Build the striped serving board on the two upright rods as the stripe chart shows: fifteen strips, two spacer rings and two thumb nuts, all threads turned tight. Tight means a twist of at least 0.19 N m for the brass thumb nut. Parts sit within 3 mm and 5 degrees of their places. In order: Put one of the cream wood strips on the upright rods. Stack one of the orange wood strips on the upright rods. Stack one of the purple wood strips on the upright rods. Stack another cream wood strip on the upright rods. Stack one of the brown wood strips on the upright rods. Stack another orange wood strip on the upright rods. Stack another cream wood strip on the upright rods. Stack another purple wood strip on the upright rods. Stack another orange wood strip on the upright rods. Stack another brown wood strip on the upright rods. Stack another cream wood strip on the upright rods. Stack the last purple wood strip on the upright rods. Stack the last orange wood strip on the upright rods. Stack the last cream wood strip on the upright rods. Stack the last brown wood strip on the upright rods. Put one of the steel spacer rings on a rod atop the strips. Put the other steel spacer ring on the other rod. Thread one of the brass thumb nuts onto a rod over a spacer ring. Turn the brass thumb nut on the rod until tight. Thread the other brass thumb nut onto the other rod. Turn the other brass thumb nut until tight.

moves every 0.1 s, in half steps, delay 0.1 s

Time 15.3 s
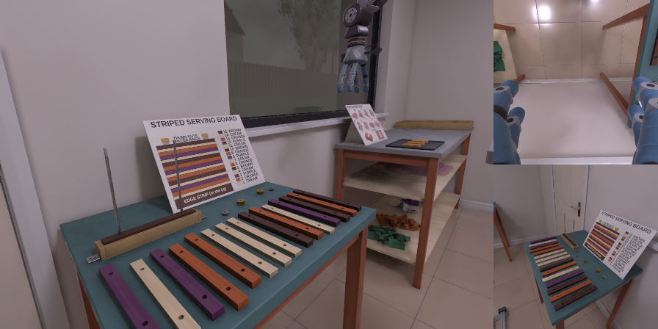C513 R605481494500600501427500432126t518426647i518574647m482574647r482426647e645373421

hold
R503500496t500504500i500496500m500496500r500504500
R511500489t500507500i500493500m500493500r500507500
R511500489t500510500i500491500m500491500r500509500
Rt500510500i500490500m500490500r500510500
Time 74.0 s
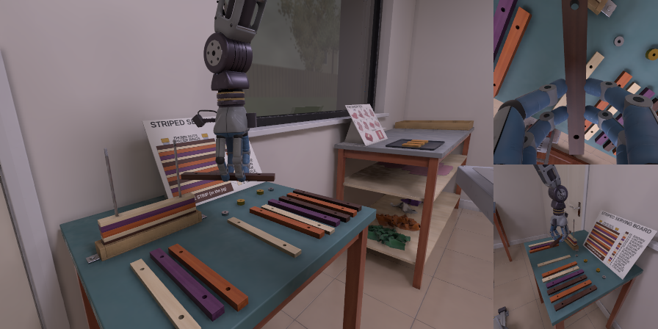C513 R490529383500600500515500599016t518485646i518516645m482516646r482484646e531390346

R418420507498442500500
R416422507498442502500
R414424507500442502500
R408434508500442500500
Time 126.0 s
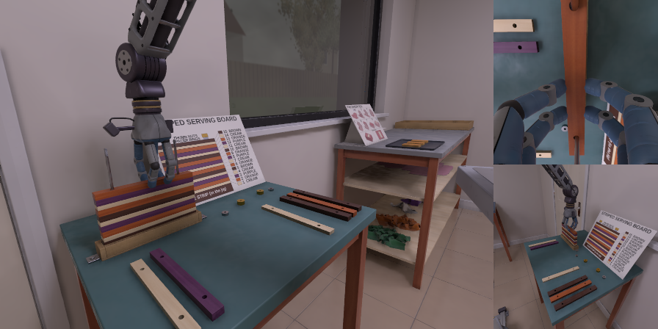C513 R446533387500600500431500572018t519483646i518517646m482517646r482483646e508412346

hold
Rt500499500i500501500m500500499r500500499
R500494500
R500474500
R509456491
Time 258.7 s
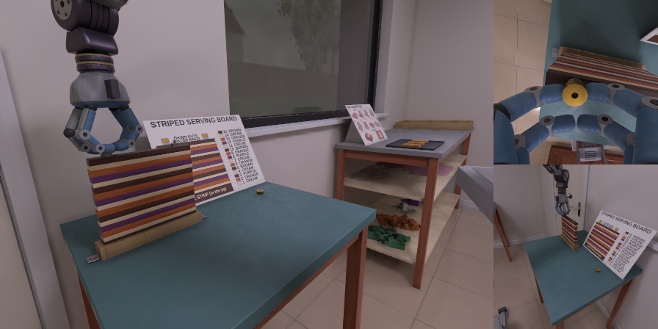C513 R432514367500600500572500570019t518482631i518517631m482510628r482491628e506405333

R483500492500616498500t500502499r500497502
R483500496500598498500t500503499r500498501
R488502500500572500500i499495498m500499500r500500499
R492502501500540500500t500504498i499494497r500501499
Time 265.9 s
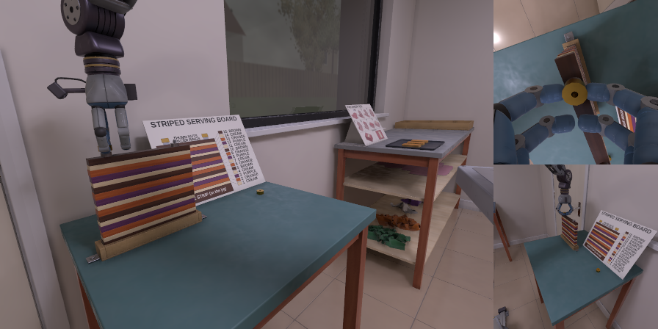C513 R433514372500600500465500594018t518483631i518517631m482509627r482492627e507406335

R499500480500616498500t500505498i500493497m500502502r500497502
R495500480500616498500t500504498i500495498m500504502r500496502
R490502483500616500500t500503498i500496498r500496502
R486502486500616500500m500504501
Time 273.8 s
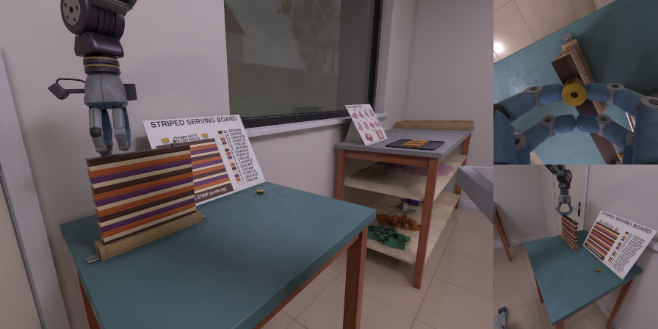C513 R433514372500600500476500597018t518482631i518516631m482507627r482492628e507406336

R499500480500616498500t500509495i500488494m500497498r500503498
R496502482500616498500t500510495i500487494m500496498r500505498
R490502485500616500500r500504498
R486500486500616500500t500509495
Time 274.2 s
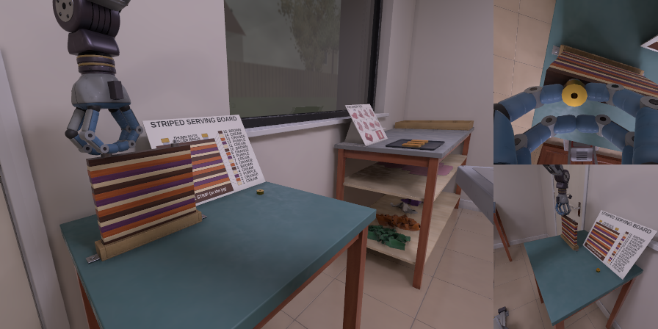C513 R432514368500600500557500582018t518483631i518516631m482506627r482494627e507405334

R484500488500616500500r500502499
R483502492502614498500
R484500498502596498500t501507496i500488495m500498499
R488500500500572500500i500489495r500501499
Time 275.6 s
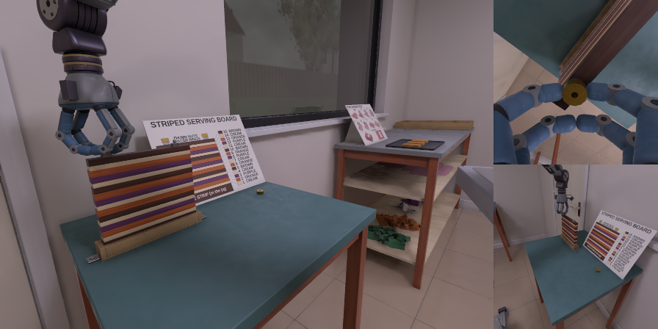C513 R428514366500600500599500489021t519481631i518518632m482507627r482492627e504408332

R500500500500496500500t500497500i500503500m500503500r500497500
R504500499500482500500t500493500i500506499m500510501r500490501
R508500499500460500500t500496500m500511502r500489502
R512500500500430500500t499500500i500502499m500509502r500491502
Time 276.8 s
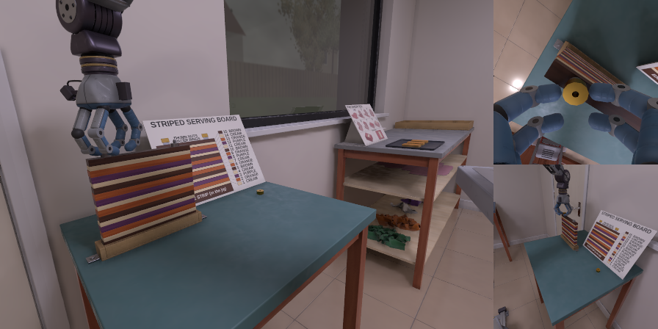C513 R433515370500600500507500600027t518478631i518522631m482521630r482478631e507405334

R494500517500390500500
R492498515500392502500
R490500515498392500500
R487500512500390500500
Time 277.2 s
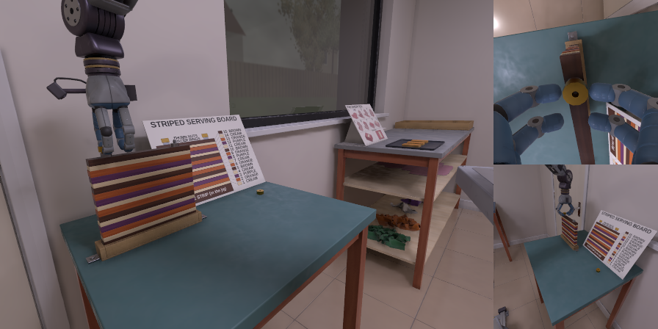C513 R432514374500600500433500575027t518478631i518522631m482521630r482478631e506407336

R483502508500390500500
R482500504500390500500
R482500502498390500500
R482500498498392502500
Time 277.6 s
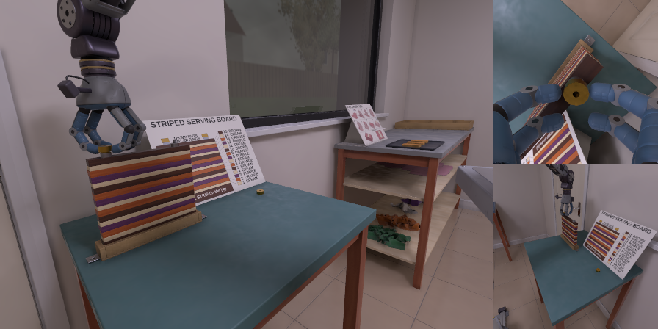C513 R429515376501600500400501503027t518478631i518522631m482521630r482478631e504410337

R483500494500394502500
R487500494500410500500
R491500493500434500500
R496502497500464500500
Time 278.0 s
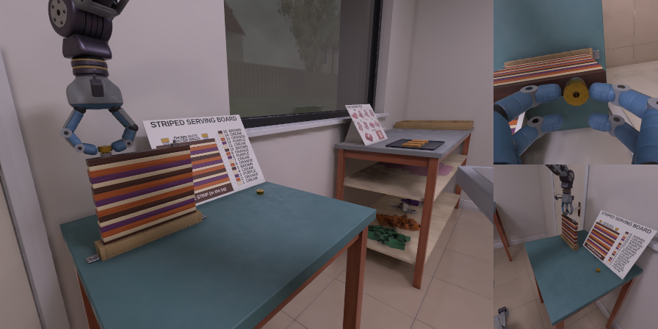C513 R426515375500600500422500437027t518478631i518522631m482521630r482478631e503412337

R499500496500486500500
R500500500
hold
Rt500502500i500498500m500499500r500502500
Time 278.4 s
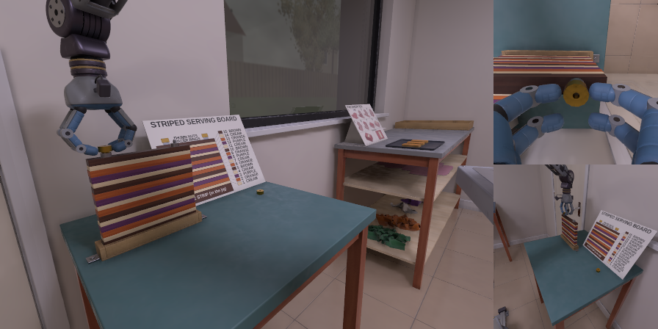C513 R425514374500600500429500429027t518478631i518522631m482521630r482478631e502413337

Rt500505500i500494500m500495500r500505500
R500500500500502500500t500508500i500491500m500492500r500508500
Rt500509500i500498500m500490500r500505500
Rt500497500i500501499m500495500r500505500
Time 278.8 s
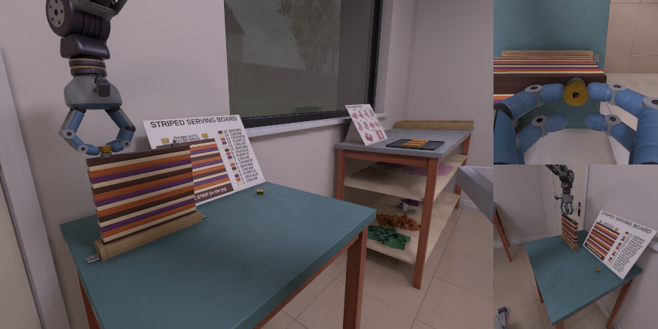C513 R425514374500600500429500430019t518483631i518518632m482516630r482484631e502413337

Rm500496500r500505500
R500502498500502500500t500506495i500485492m500491494r500511494
Rt500516491i500474485m500480486r500520486
R500500500500502500500t500521487i500469478m500476480r500524480
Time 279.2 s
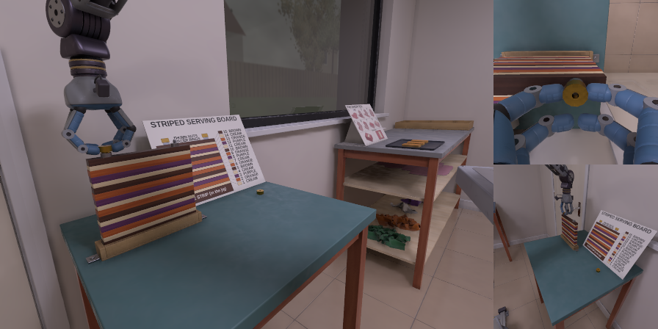C513 R425515374500600500428500430017t518483630i518516630m482506626r482494626e502413337

R502498502500514500500m500481485r500519485
R504498503500530500500t500521486i500469479m500479485r500521485
R507498507500552500500
R509498507500570500500r500521484
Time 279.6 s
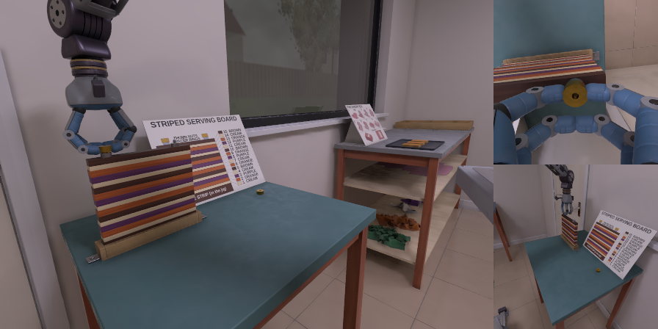C513 R426515374500600500418500442016t518484630i518516630m482505626r482494627e502413337

R513498504500578500500
R514500502500580500500
R514498502500582500500
R514498500500582500500
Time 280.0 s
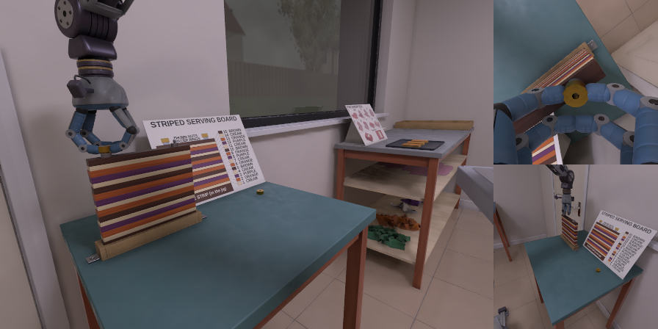C513 R428515375500600500400500495016t517484630i518516630m482505627r482494627e504411337

R514500498500582498500
R514500496500582498500
R513498494500582500500
R511498492500582500500
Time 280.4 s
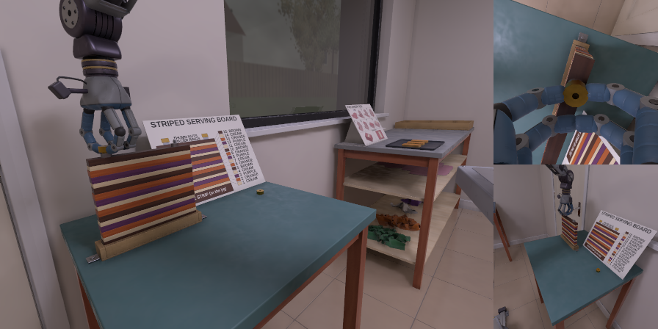C513 R431515374500600500415500553016t517484630i518516630m482505627r482494627e505409337

R509500491500582500500
R509500489500582498500
R509498489500580498500
R504500487500580500500
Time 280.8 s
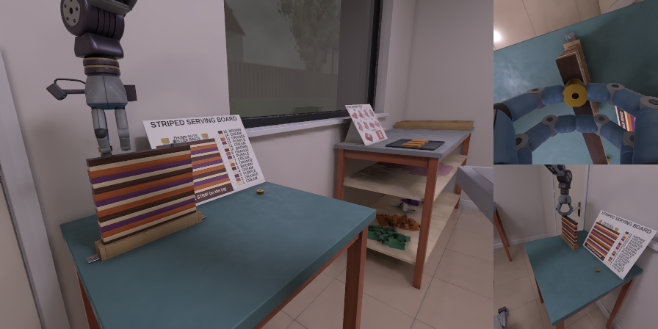C513 R433515372500600500460500592016t517484630i518516630m482505627r482494627e506407336

R502500486502582500500
R500500488500582500500
R498500488500582500500
R496500488500580500500i499469478m500479483
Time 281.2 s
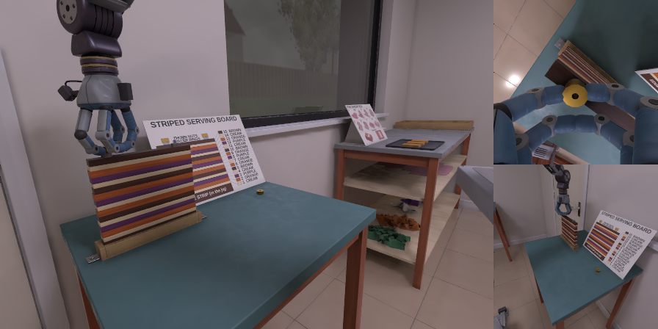C513 R433515370500600500518500598016t517484630i518516630m482505627r482494627e507405334

R494500489500568500500
R495500493500550500500i499469478
R497500496500528500500i499469478
Ri499469478
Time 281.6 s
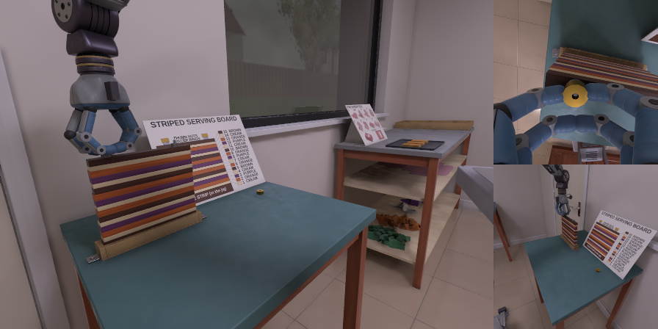C513 R432515368500600500558500582016t517484630i518516630m482505627r482494627e506405333

Ri499469478
Ri498469478
R500498498500504500500i498469478
R497498496500514500500i498469478
R497500496500524500500i498469478
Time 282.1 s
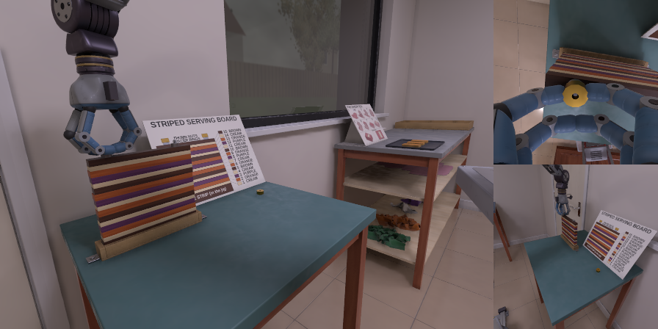C513 R432515368500600500560500580016t517484630i518516630m482505627r482494627e506405333

R497500496500520500500i498469478
Ri498469478
Ri498469478
Ri498469478
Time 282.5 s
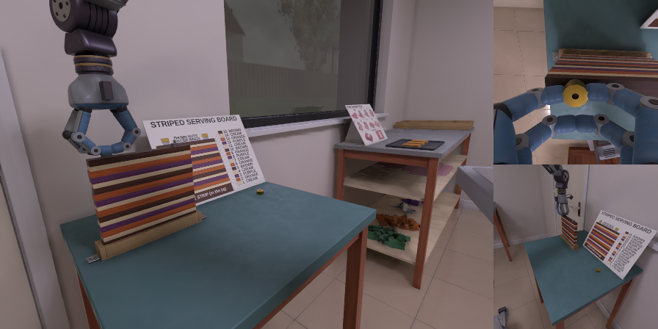C513 R432515367500600500569500573016t517484630i518516630m482505627r482494627e506405333

Ri498469478
Ri498469478
Ri498469478
R500500498500506500500i498469478
R499500496500512500500i498469478
R499498496500514498500t502521486i497469478
R500500498502510498500i497469478
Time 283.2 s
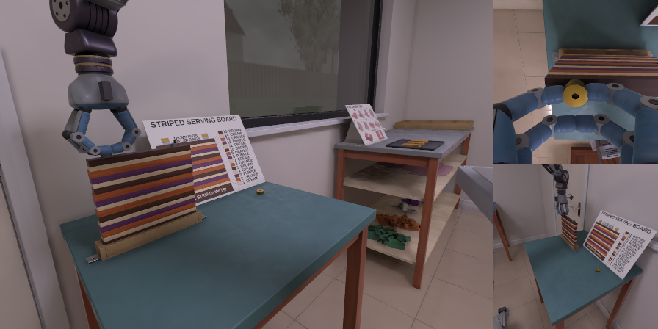C513 R432515367500600500572500569016t517484630i518516630m482505627r482494627e506405333

R498500500502506500500i497469477
Ri497469478
Rt498517490i497471479
Ri498471479
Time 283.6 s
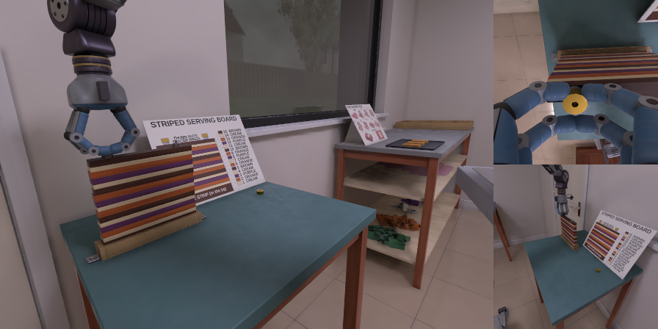C513 R432515367500600500574500567010t521487628i518514629m482505627r482494627e506405333

Rt499514492i498477486m500483488r500517488
Rt500504497i499491496m500494497r500507497
R502500500t501499499i500499500m500499500r500501500
Ri500500499m500501500r500499500
Rt500500499
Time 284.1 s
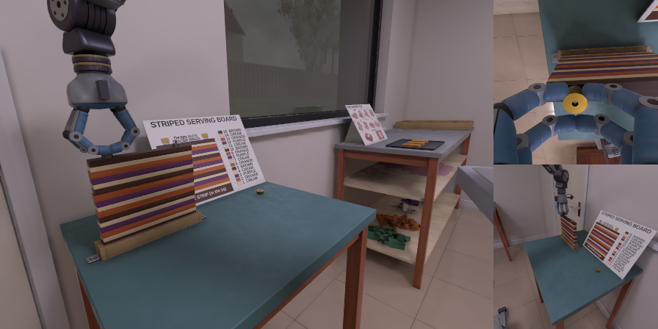C513 R432514367500600500575500567014t520485630i518515631m482506628r482493628e506405333

Rt500500499i500500499m500501499r500499499
R500502500500498500500t500498499i500501499m500502499r500498499
Rt500493501i500506500m500508501r500492501
Rt500489502i500507500m500512502r500488502
Rt499492502m500512503r500489503
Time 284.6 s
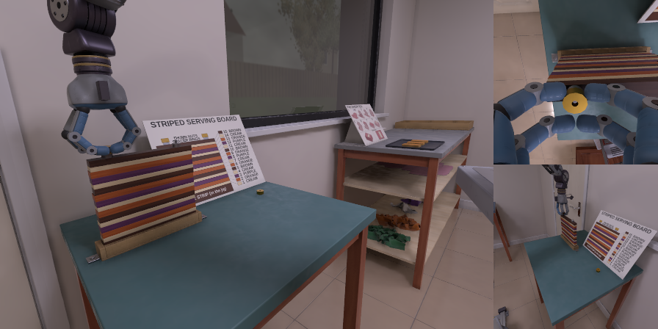C513 R432515367500600500574500567023t520480630i518519630m482511628r482488628e506405333

R500498500500498500500t499497500i500502500
Rt498501499
Rt499502500i500499501m500502501
Rt499503500r500499500
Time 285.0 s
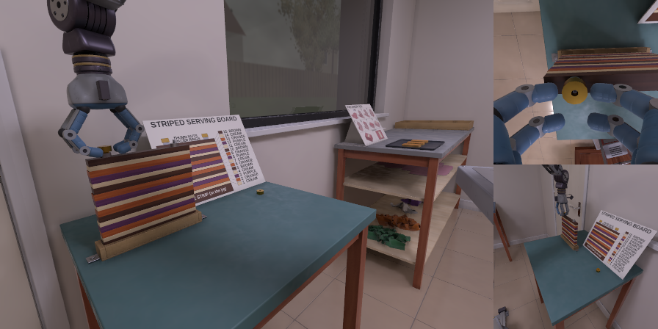C513 R432515367500600500573500568031t519475630i518523630m482521630r482479630e506405333

R500500500500498500500
R502500502500486500500
R503500504500470500500
R505500507498446500500
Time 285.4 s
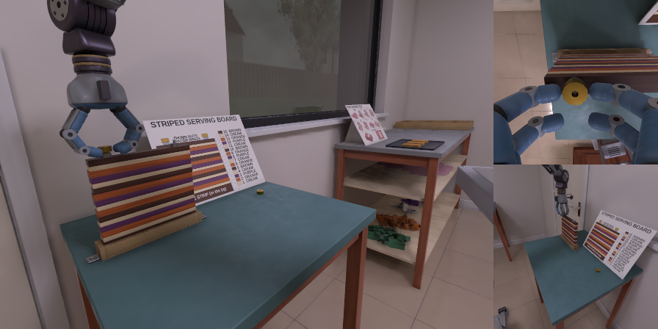C513 R432515367500600500568500573028t518478630i518522631m482521631r482479630e506405333

R507500509498426500500
R508500511500418500500
R504500514500418500500
R502500512500430500500
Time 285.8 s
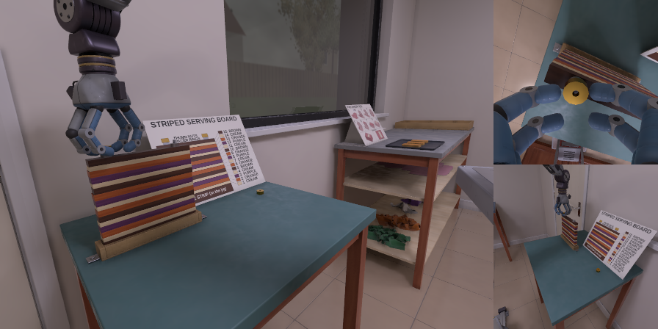C513 R433514369500600500529500596028t518478630i518522631m482521631r482479630e507405334

R499500510500448500500
R499500504500470500500
hold
hold
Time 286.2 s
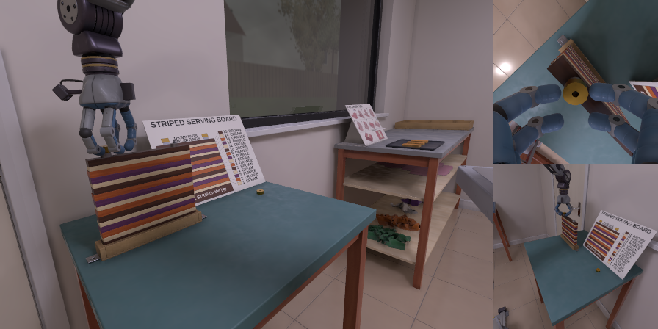C513 R433515371501600500490500599028t518478630i518522631m482521631r482479630e507406335

hold
Rt500503500i500496500m500496500r500503500
Rt500505500i500495500m500495500r500505500
Ri500495500m500495500
Rt500503500i500499500m500495500r500505500
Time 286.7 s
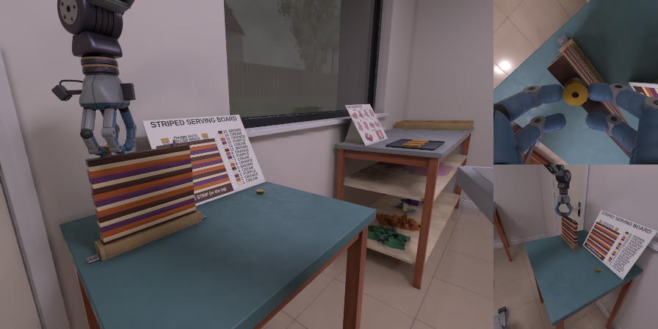C513 R433515371501600500489500599021t518482630i518519631m482518631r482482630e507406335

Rt500498500m500495500r500505500
Ri500500499m500495500r500505500
Rm500495500r500505500
Rm500495500r500505500
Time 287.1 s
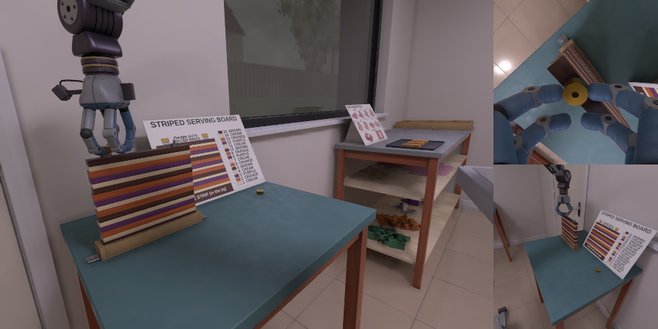C513 R433515371501600500489500599023t518480631i518519631m482512631r482487630e507406335

Rm500495500r500505500
Rm500495500r500505500
Rm500496500r500505500
Rt500509497i500490495m500492494r500508495
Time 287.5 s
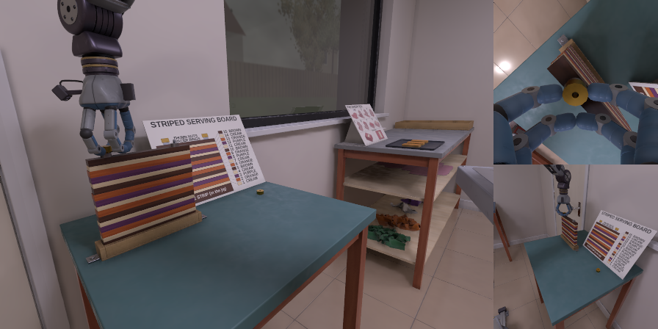C513 R433515371501600500489500599023t518480631i518519631m482507631r482493631e507406335

Rt500515493i500480489m500483487r500517487
Rt500519489i500474483m500477480r500523480
hold
Rt501518489i500474483m500475481r500524481
hold
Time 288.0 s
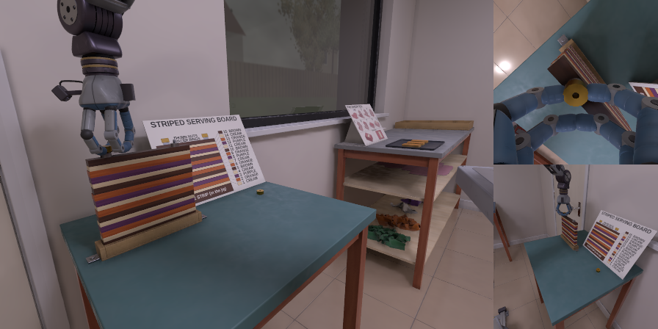C513 R433515371501600500489500599017t518484630i518517630m482505629r482495629e506406335

hold
R500498498500508502500
R500498498500514502500
R500498498500512500500
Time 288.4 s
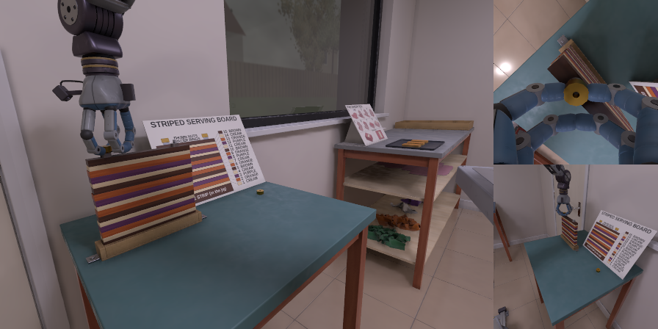C513 R433515371500600500493500600017t520485630i518517630m482505629r482495629e507406335

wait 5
R500496500
hold
hold
R500498498500508500500
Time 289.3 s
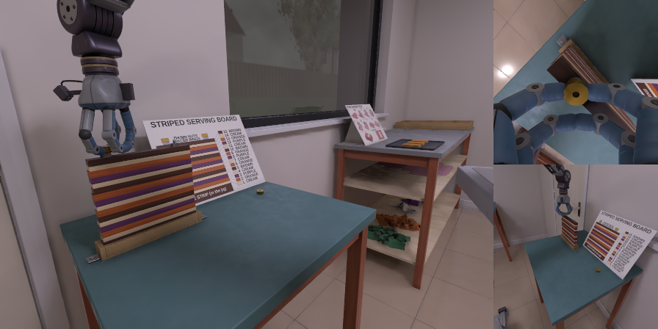C513 R433515371501600500495500600017t520484630i518517630m482505629r482495629e507406335

R497498496500514502500t498517489i501473483m500477481r500523482
R497498496500512502500i501473483
Ri501473483
Ri501473483
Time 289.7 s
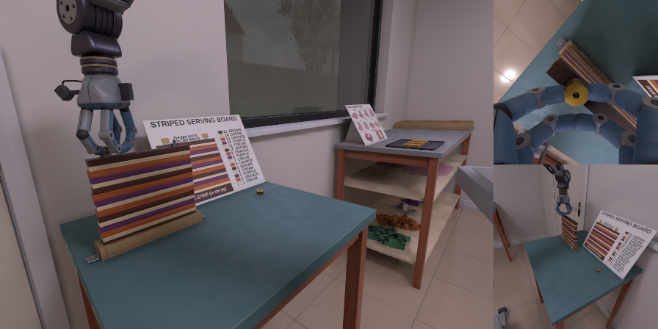C513 R433515370500600500502500600017t517485630i518517630m482505629r482495629e507405334

Rt502517490i501473483
hold
hold
R500498500500504500500
R500498500500508500500
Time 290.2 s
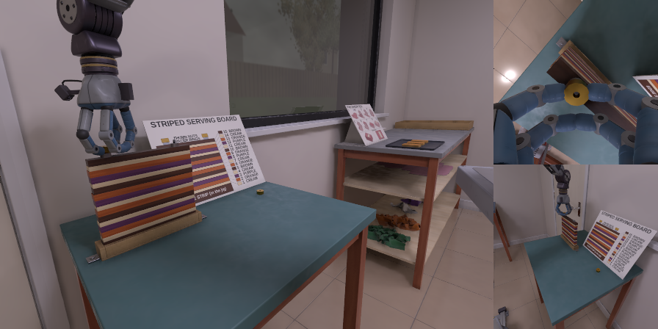C513 R433515370500600500502500600017t519485631i518518630m482505629r482495629e507405334

R500498500500508500500
R500498498500508500500t499518488i501473482
Ri501473482
Ri501473482
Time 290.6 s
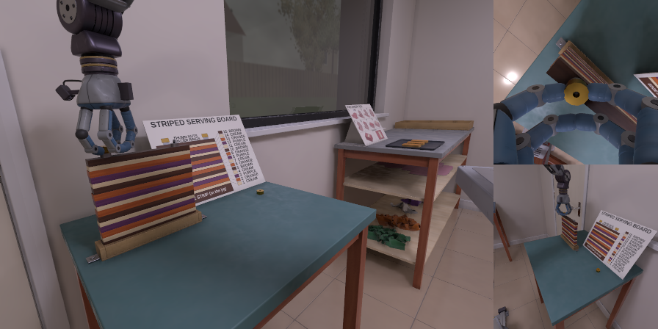C513 R433515370500600500506500600017t518485631i518518630m482505629r482495629e507405334

Rt501517488i501473482
Ri501473482
hold
R500498500500504500500
R500498498500506500500i501473482
R500498498500506500500i501473482
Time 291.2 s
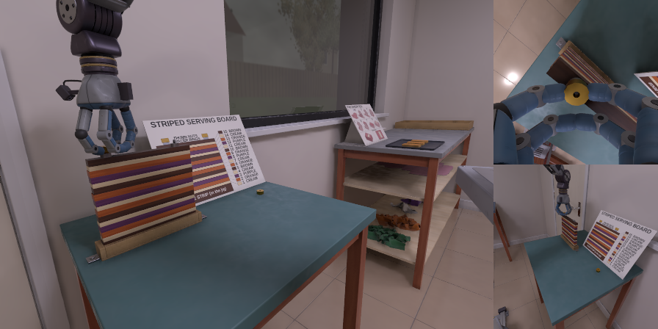C513 R433515370500600500506500600017t519485631i518518630m482505629r482495629e507405334

R500498498500506500500i501472482
Ri501472482
Ri501472482
Ri501472482
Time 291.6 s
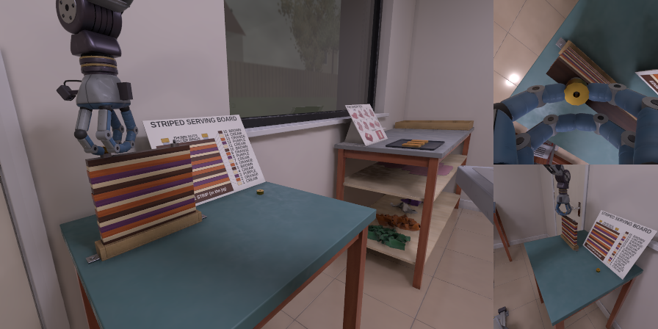C513 R433514370500600500509500600018t519484631i518518631m482505629r482495629e507405334

Ri501472482
Rt500513491i501478487m500481486r500518487
Rt500505497i500491497m500493496r500507496
Rt500499500i500499500m500499500r500501500
Ri500499500m500501500r500499500
Ri500500499
Rt500500499m500500499r500500499
Rt500498499i500502499m500502499r500498499
Rt500494500i500505499m500508500r500492500
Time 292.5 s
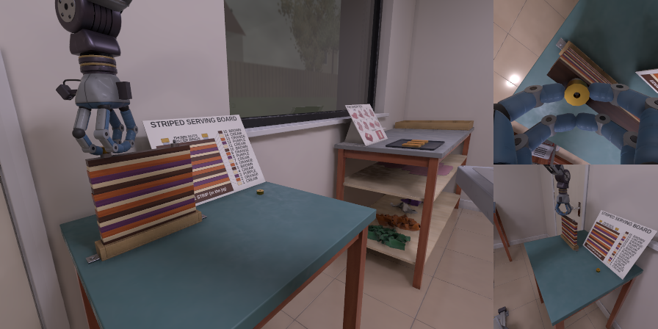C513 R433514370500600500510500600023t519482631i518521631m482507630r482492630e507405334

Rt500490500i500509499m500515501r500485501
Rt500495500m500514501
Rt500499500i500503500
Rt500503500i500499500
